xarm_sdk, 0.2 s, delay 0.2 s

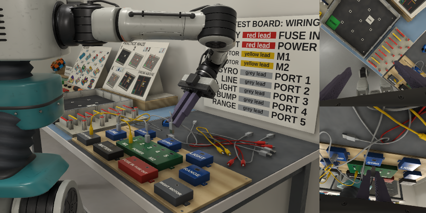R 164 -454 91, -47 53 -71, -75 -66 0, 13. L 439 -43 330, 0 0 -100, 0 -100 0, 128. Base. Camera -709 -447 364, 97 4 -25, 4 -100 0
right.set_servo_cartesian([163.6, -453.7, 91.0, 179.6, 45.0, -49.1])
right.set_gripper_position(85)
left.set_servo_cartesian([439.0, -42.7, 330.2, 180.0, 0.0, 0.1])
left.set_gripper_position(850)
base.move(0.0, 0.0, 0.0)

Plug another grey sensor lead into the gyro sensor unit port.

right.set_servo_cartesian([164.6, -454.3, 69.6, 180.2, 44.7, -48.7])
right.set_gripper_position(0)
left.set_servo_cartesian([438.9, -42.7, 330.1, 180.0, 0.0, 0.1])
